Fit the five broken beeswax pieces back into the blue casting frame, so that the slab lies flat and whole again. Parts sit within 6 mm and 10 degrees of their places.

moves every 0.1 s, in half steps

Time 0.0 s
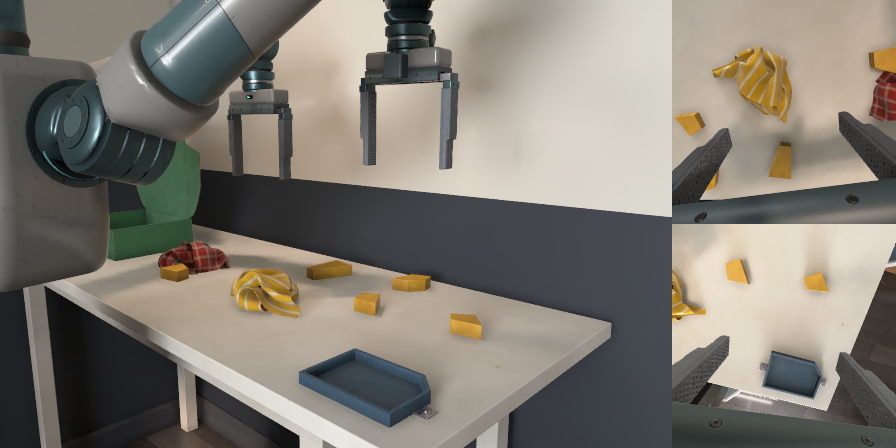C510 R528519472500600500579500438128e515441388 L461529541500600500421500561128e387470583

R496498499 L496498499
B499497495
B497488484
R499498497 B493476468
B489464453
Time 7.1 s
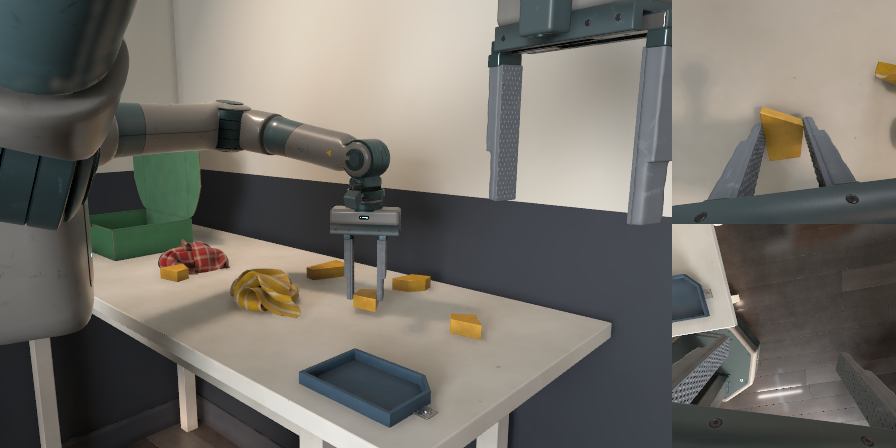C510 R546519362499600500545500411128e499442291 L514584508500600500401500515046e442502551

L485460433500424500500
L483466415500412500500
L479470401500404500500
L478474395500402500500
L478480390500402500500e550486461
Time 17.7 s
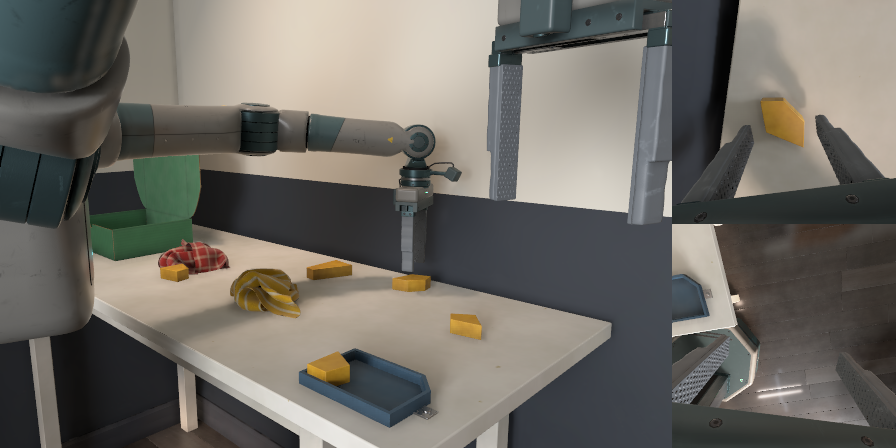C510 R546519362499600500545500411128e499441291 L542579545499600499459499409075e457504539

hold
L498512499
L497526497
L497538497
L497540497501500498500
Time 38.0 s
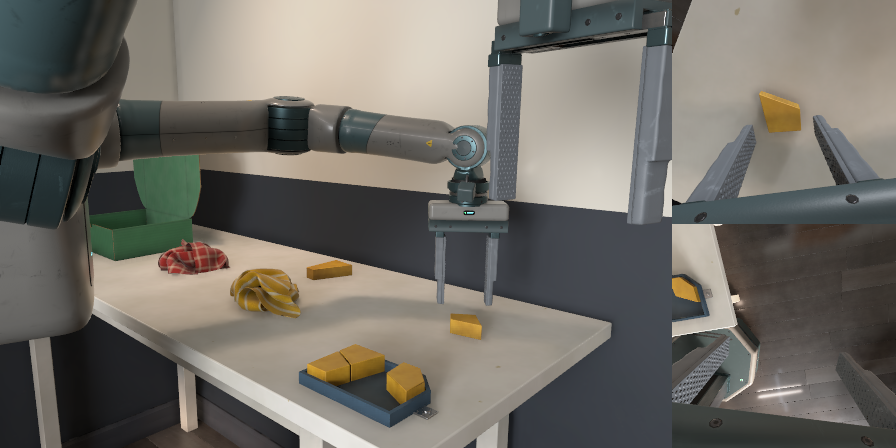C510 R546519362500600500545500411128e499441291 L555579483500600500401500512070e477502514

hold
hold
L498512499
L498526499
L498540499
L498540499
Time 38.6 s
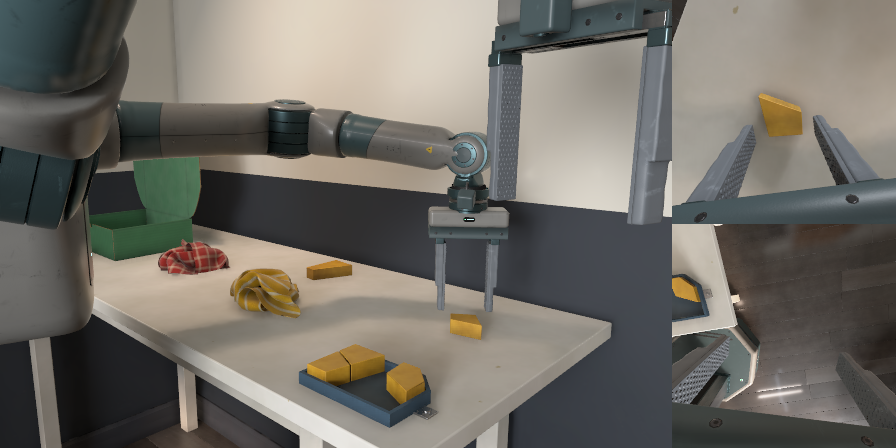C510 R546519362499600500545500411128e499441291 L556583482500600500401500512070e477504514

L497532501
L496522501
L496510501
hold
L498500499
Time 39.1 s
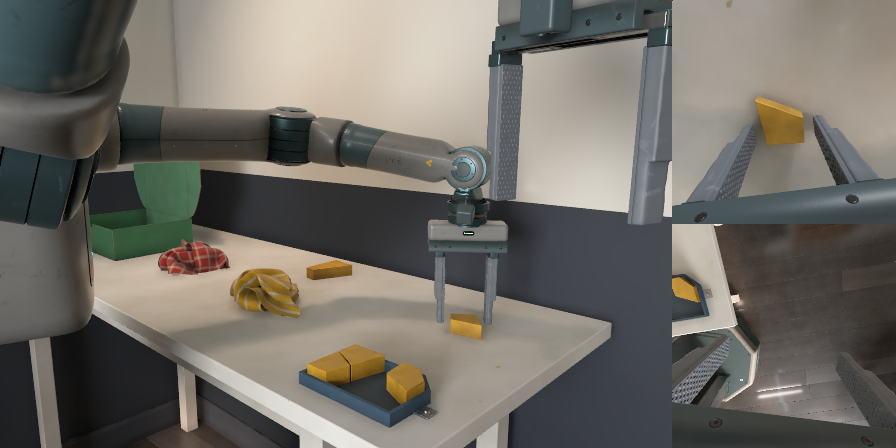C510 R546519362499600500545500411128e499441291 L556588482500600500401500512070e477507514

hold
hold
hold
L497496501500500500472
hold
hold
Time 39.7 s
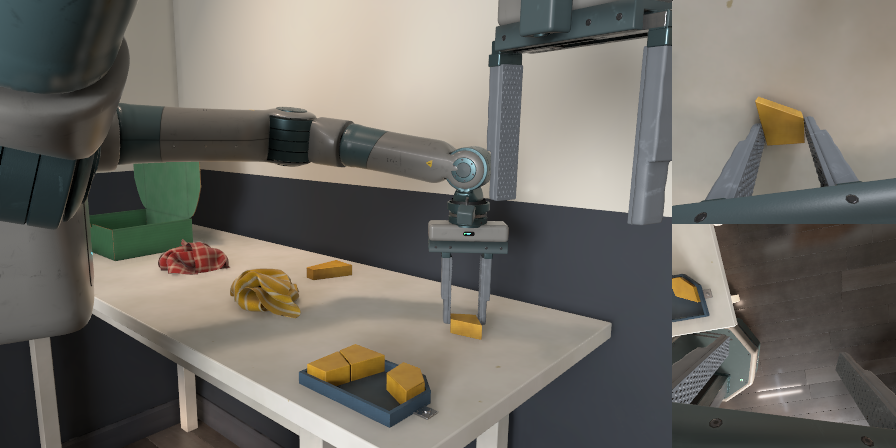C510 R546519362499600500545500411128e499441291 L556588482500600501401500512047e477507514

hold
L496490499500496500500
L493478496500492500494
L486466485500476500500
L478460470500456500500
L466462449500434500500e497468501
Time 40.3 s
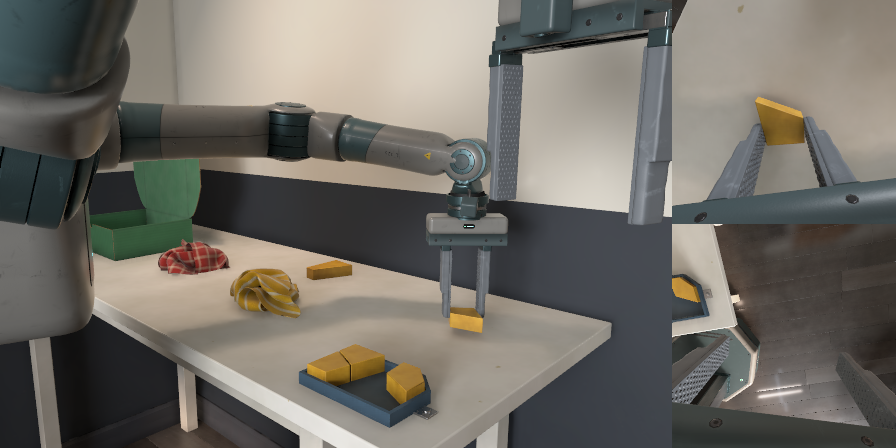C510 R546519362499600500545500411128e499441291 L555584481500600501400500505047e477504514

L454464431500418500500
L447468416500408500500
L439472406498404499500
L435476400498402499500
L434480398497402501500
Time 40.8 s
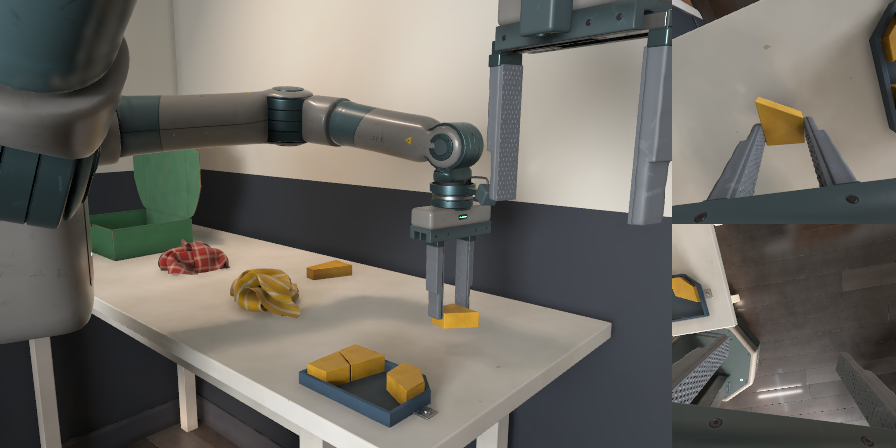C510 R546519362499600500545500411128e499441291 L544577463500600501419501441047e477497514

L432484397497402501500
L432486395499402502500
L432490395500402500500
L432492395500402500500e521478454
L434494398498402499500e519474453
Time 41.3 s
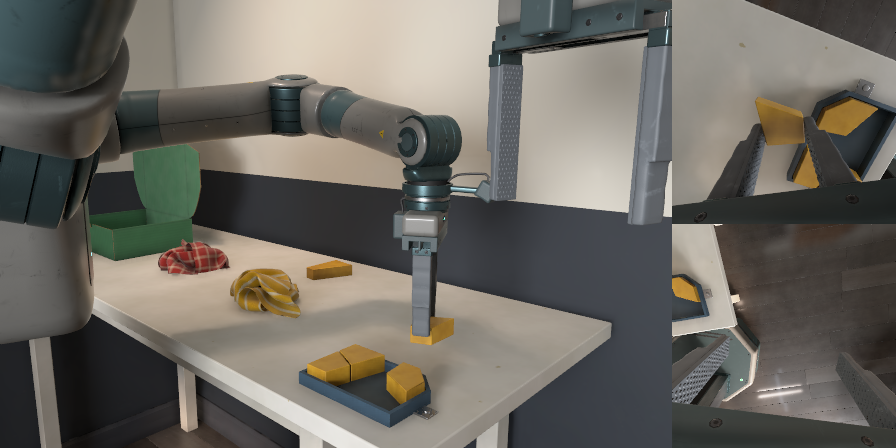C510 R546519362499600500545500411128e499441291 L532575443500600501471501404047e480492507

L435498400498402499500e521476448
L436502404497402501500e521484446
L439504408499402502500e523490440
L445506420499406502500
L457510436500414500500
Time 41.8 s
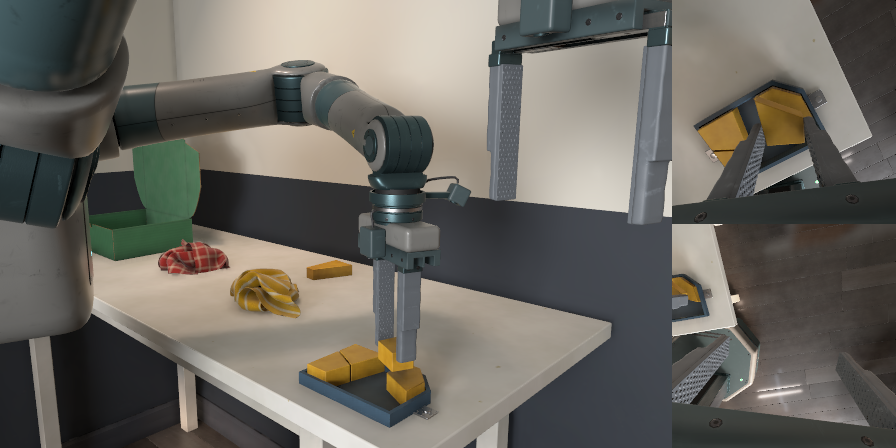C510 R546519362499600500545500411128e499441292 L518576421500600500546500411047e484488496

L468510454500430500500
L479512473500448500500
L488508486498468499500
hold
hold
